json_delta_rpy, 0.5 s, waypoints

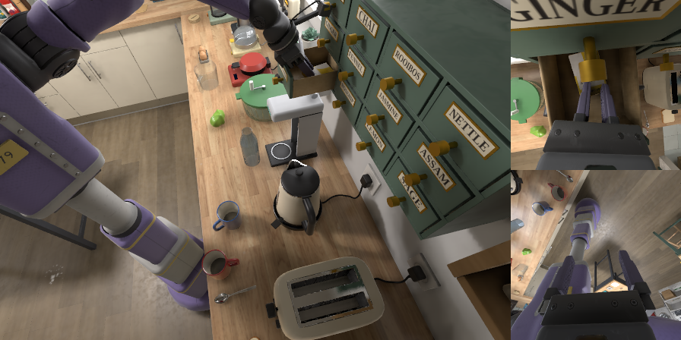R 265 -162 637, 0 0 -100, 0 -100 0, 68. L 396 529 490, 50 31 -81, 53 -85 0, 15. Camera 609 22 886, -36 41 -84, 84 54 -10

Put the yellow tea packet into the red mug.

{"right": {"position": {"x": -0.1, "y": 1.0, "z": 0.2}}, "left": {"position": {"x": -12.2, "y": -12.1, "z": 49.5}, "rotation": {"roll": -0.6, "pitch": 3.2, "yaw": -1.6}, "grip": 0.41}}
